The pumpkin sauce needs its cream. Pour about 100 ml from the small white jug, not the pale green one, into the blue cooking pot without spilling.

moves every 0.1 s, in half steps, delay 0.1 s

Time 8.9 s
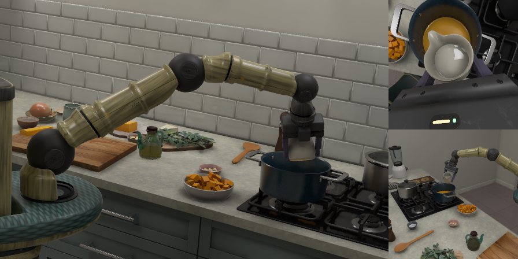C515 R589631686516590540599484497077e503574653

R516498496495500497500
R504498497
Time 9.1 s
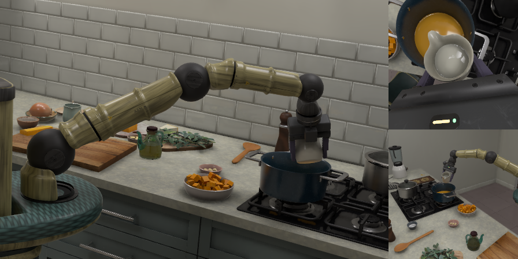C515 R594631684518592535598482497077e506579653

hold
hold
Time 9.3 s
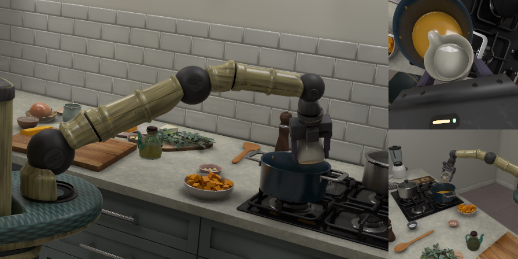C515 R595631683519592534598481497077e506580653

hold
hold
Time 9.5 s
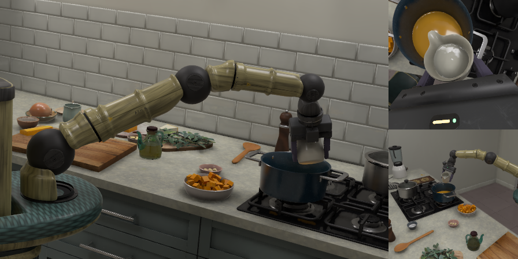C515 R595632683519592534598481497077e506580653

hold
R498496500
